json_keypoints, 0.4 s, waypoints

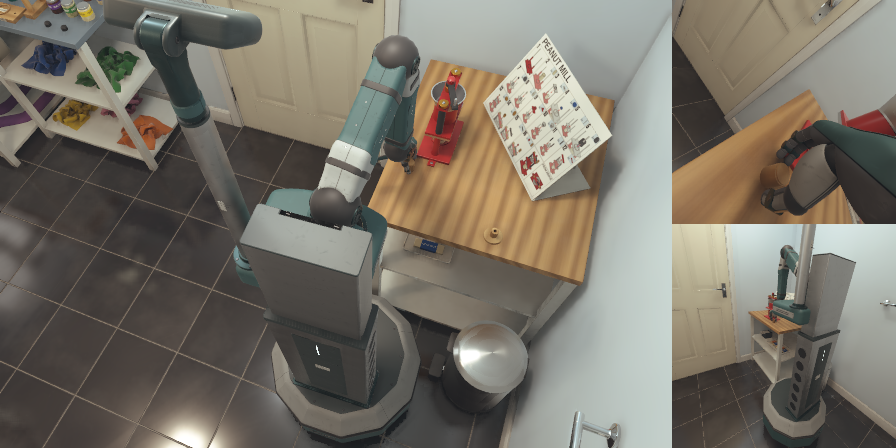R 502 -79 789, 2 -21 -98, 100 8 0, 46, tips 15 16 124, 24 77 125, 6 77 125. Base. Camera -506 -250 2125, 47 21 -86, 32 -95 -6
{"arm": {"points": [500.2, -54.5, 906.0, 469.7, -82.0, 788.6, 535.2, -76.5, 788.6], "thumb": [14.9, 16.4, 124.4], "index": [24.1, 77.1, 125.2], "middle": [6.5, 77.1, 125.5]}, "base": [0.0, 0.0, 0.000]}

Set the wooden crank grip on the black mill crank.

{"arm": {"points": [500.2, -54.3, 906.3, 476.0, -81.4, 788.9, 528.8, -77.0, 788.9], "thumb": [14.9, 23.8, 124.4], "index": [24.1, 70.4, 125.2], "middle": [6.5, 69.9, 125.5]}}
